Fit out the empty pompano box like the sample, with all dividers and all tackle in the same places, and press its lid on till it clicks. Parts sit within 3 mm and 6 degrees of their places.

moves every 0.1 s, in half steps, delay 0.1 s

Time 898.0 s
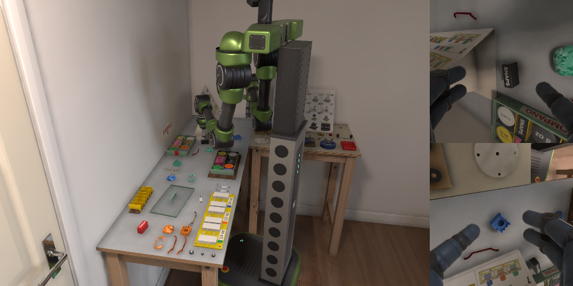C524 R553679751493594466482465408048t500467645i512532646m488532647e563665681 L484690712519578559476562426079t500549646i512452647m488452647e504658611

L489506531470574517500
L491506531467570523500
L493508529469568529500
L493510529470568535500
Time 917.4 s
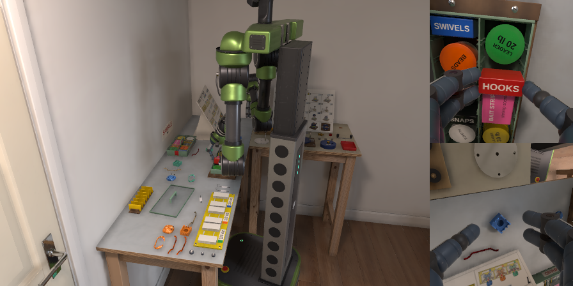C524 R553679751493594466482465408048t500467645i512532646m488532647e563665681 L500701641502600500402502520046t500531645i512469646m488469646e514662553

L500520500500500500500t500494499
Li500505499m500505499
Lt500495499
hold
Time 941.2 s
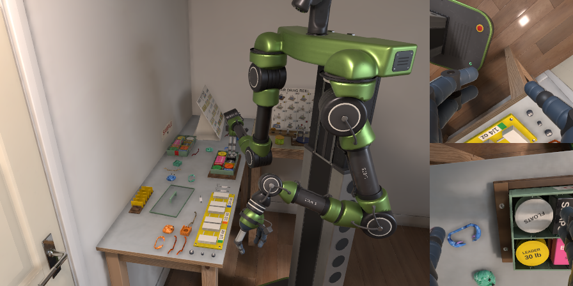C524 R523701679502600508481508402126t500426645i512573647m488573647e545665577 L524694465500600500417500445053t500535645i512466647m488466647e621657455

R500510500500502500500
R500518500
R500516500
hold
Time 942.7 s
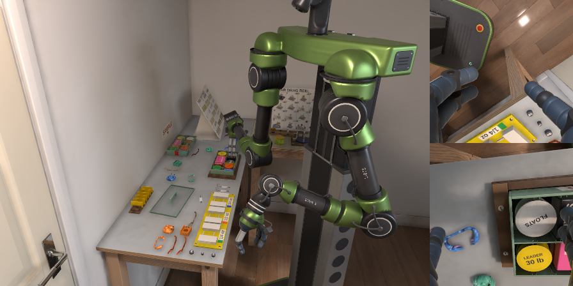C524 R523704679502600507480507402126t500426645i512573647m488573646e545665577 L524694465500600500417500445053t500535645i512466647m488466647e621657455

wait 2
R500500498
R500502498i500500501
R500502496
hold
R503500494
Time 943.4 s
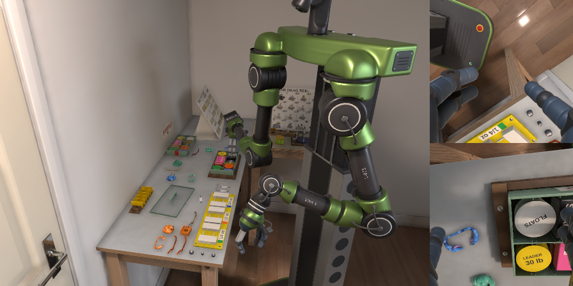C524 R523704679502600507480507402126t500426645i512573646m488573646e545665577 L524694465500600500417500445053t500535645i512466647m488466647e621657455

R503502494
R503502494
R501502494
hold
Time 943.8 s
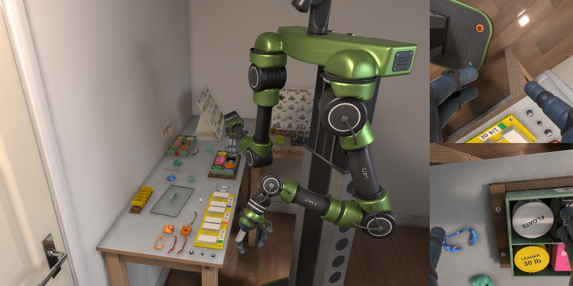C524 R523704678502600507480507402126t500426645i512573647m488573646e545665576 L524694465500600500417500445053t500535645i512466647m488466647e621657455

hold
Ri500499500
Rm500500501
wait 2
R500492500
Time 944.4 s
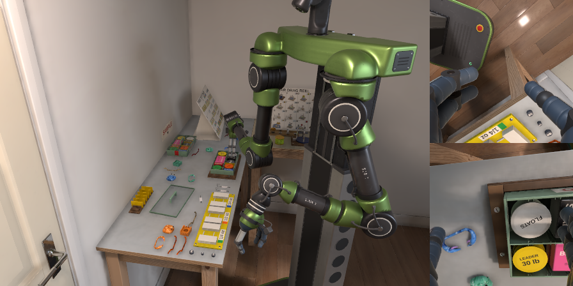C524 R523704677502600507480507402126t500426645i512573647m488573647e545665576 L524694465500600500417500445053t500535645i512466647m488466647e621657455

R502484498502498500500
R502474500m500501499
R502470498
R500468500m500500499
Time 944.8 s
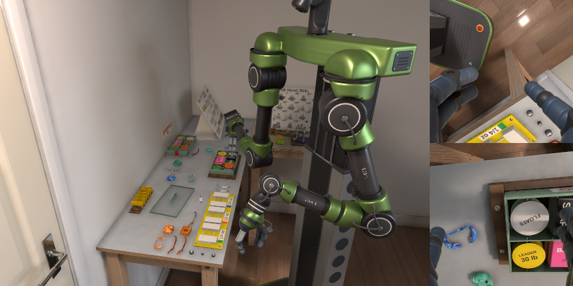C524 R523701677502600507481508402126t500426645i512573647m488573647e545665576 L524694465500600500417500445053t500535645i512466647m488466647e621657455

R500470498502500500500
R500478500
hold
hold
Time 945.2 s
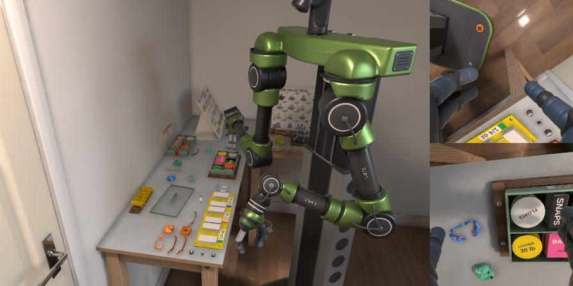C524 R523697677501600508481509402126t500426645i512573647m488573646e545665576 L524694465500600500417500445053t500535645i512466647m488466647e621657455

hold
R497500472
R492500441
R486502400
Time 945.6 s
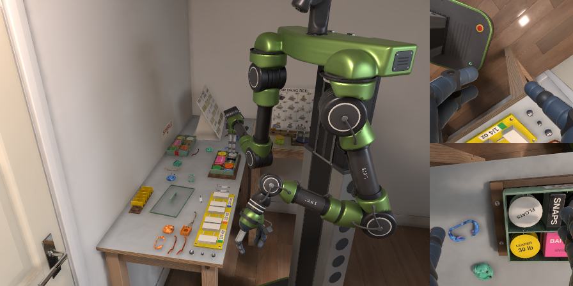C524 R522697675501600508481509402126t500426645i512573647m488573646e545665576 L524694465500600500417500445053t500535645i512466647m488466647e621657455

R483502376
R484504366
R485502374
R487502396
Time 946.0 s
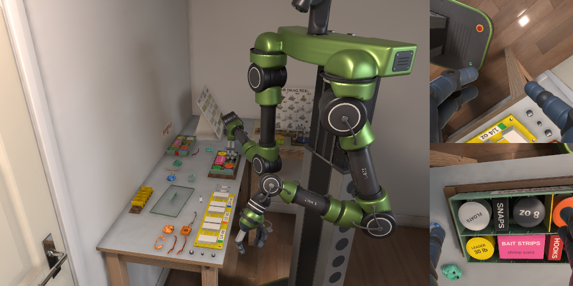C524 R519698655502600509481509402126t500426645i512573647m488573646e551665560 L524694465500600500417500445053t500535645i512466647m488466647e621657455

R490502423
R495502455
hold
hold
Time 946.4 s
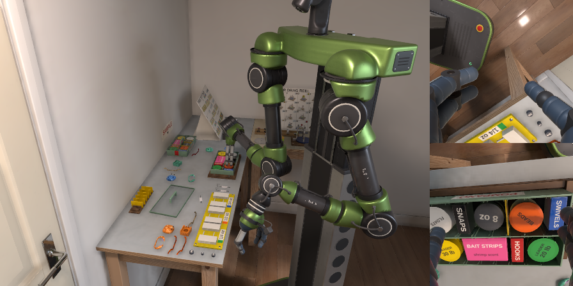C524 R517698642502600509481509402126t500426645i512573647m488573646e560663550 L524694465500600500417500445053t500535645i512466647m488466647e621657455

hold
R500508500
R500518500
R500524500
R500524500
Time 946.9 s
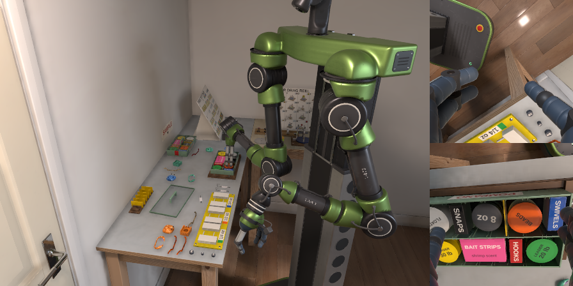C524 R517699642501600508481509402126t500426645i512573647m488573646e560663550 L524694465500600500417500445053t500535645i512466647m488466647e621657455

R500524500498500500500
R500520500
R502514500
hold
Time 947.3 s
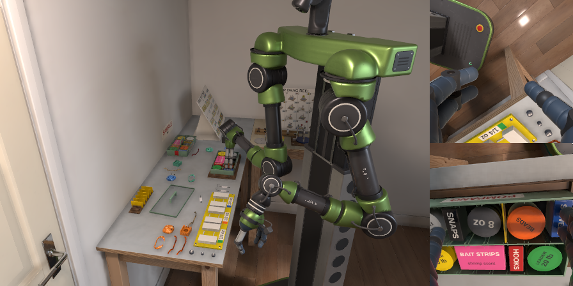C524 R517703642502600508481508402126t500426645i512573647m488573646e560663550 L524694465500600500417500445053t500535645i512466647m488466647e621657455

hold
hold
Ri500501500
hold
R500502500
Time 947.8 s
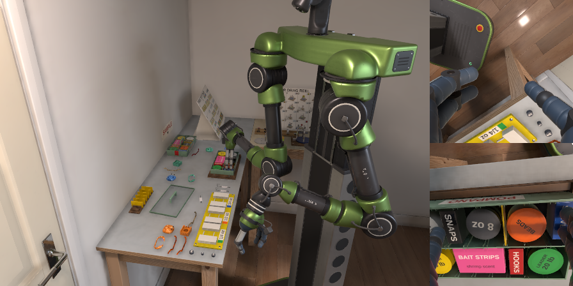C524 R517704642502600507481508402126t500426645i512573647m488573646e560662550 L524694465500600500417500445053t500535645i512466647m488466647e621657455

hold
hold
R500500500i500499500m500500501
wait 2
R500502500
R498502500
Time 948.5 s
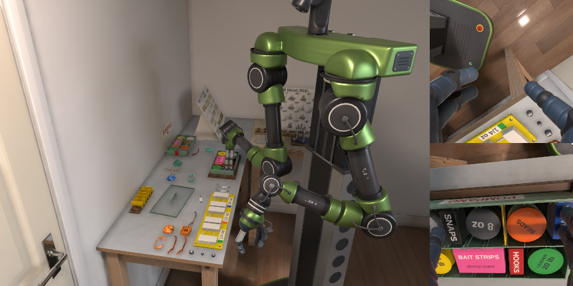C524 R517704642501600507481507402126t500426645i512573646m488573647e560663550 L524694465500600500417500445053t500535645i512466647m488466647e621657455

hold
R498500502
R498500502
hold
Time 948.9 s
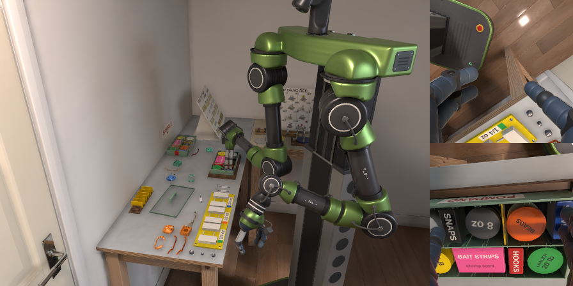C524 R516704642501600507481507402126t500426645i512573646m488573647e560663550 L524694465500600500417500445053t500535645i512466647m488466647e621657455

Rm500499499
hold
hold
R500492500
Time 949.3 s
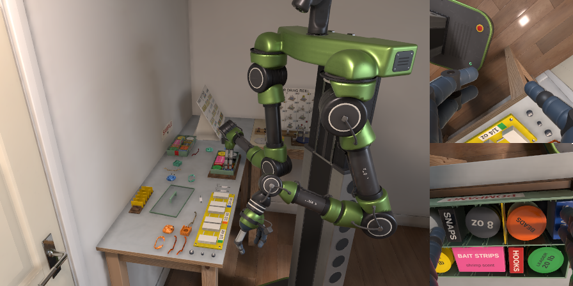C524 R516704642501600507481507402126t500426645i512573646m488573646e560663550 L524694465500600500417500445053t500535645i512466647m488466647e621657455

R500484500
R500474500502500500500
R502470500
R502470500
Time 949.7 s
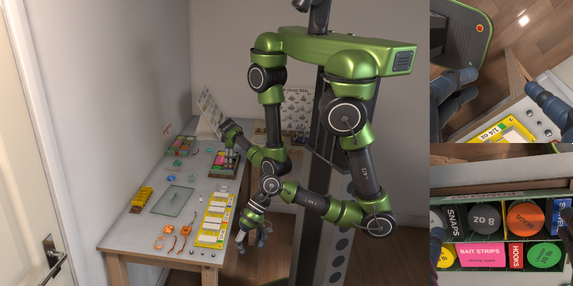C524 R516701642501600508481508402126t500426645i512573646m488572646e560663550 L524694465500600500417500445053t500535645i512466647m488466647e621657455

R500470500
R500480500
hold
hold
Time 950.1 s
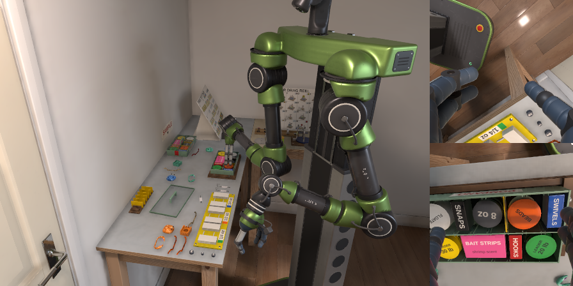C524 R516697642501600508481508402126t500426645i512573646m488572646e559663551 L524694465500600500417500445053t500535645i512466647m488466647e621657455

hold
R479498486t500504500i500495500m500495500
R453498467t500512500i500488500m500487500
R419498445500500502500t500512500i500488500m500487500
R399498429498500502500t500511500i500489500m500488500
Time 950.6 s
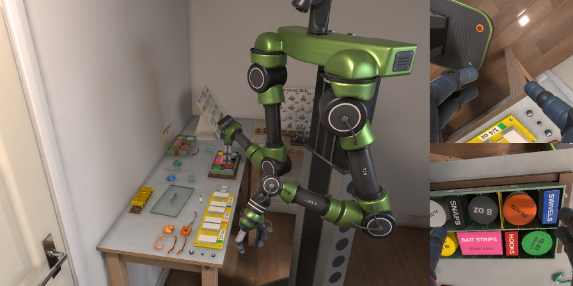C524 R513697640502600508481508402121t500430646i512568647m488567646e560663552 L524694465500600500417500445053t500535645i512466647m488466647e621657455

R384498419t500511500i500489500m500487500
R378496415496500502500t500511500i500488500m500487500
R376496413t500511500i500489500m500487500
R376496413496500502500t500511500i500488500m500487500
